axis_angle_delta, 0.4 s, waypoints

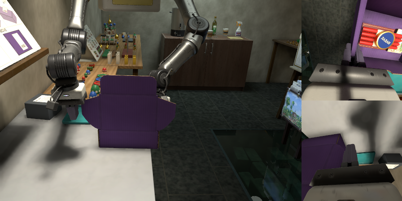R 599 -337 969, -11 11 -99, -32 -94 -7, 0. L 558 -24 876, 32 -11 -94, -32 -95 0, 9. Base. Camera 1389 -351 1340, -87 31 -38, 32 95 4

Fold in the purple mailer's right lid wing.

right position: 0.1 0.2 0.0; rotation: -0.34 -0.73 0.58 0.3
left position: 0.0 0.0 0.1; rotation: -0.33 -0.90 -0.28 0.2; gripper: 0.0
base: 0.0 0.0 0.0
